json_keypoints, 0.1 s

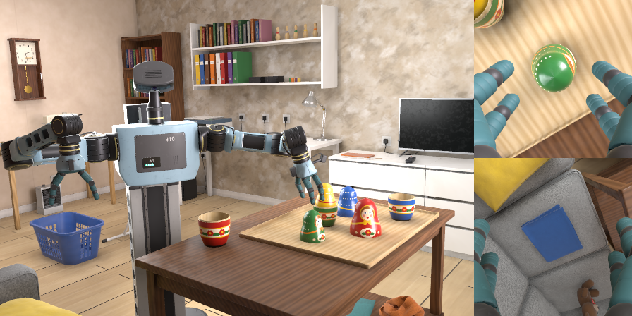R 391 -338 995, 0 0 -100, 0 100 0, 112, tips 19 -66 131, 19 66 131, -19 66 131, -19 -66 131. L 487 445 921, 3 28 -96, 99 -11 0, 70, tips 18 43 131, 19 -43 131, -19 -43 131, -19 43 131. Base. Camera 1888 -380 1339, -92 36 -17, 37 93 -3
{"right": {"points": [391.2, -338.1, 1114.6, 391.0, -404.0, 994.6, 391.0, -272.3, 994.6], "thumb": [18.6, -65.9, 131.2], "index": [18.6, 65.7, 131.2], "middle": [-18.6, 65.7, 131.2], "ring": [-18.6, -65.7, 131.2]}, "left": {"points": [483.6, 410.9, 1036.4, 531.9, 439.7, 921.3, 442.3, 449.4, 921.3], "thumb": [18.4, 43.2, 131.3], "index": [18.6, -43.1, 130.8], "middle": [-18.6, -42.6, 130.7], "ring": [-18.6, 42.9, 131.1]}, "base": [0.0, 0.0, 0.000]}

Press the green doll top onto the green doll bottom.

{"right": {"points": [391.1, -338.0, 1114.6, 391.0, -403.9, 994.6, 391.0, -272.2, 994.6]}, "left": {"points": [484.8, 408.4, 1032.8, 533.6, 438.1, 918.0, 443.7, 448.0, 918.0], "thumb": [18.4, 43.4, 131.3], "index": [18.6, -43.5, 130.8], "middle": [-18.6, -43.0, 130.7], "ring": [-18.6, 43.2, 131.1]}, "base": [-0.1, 0.1, 0.000]}
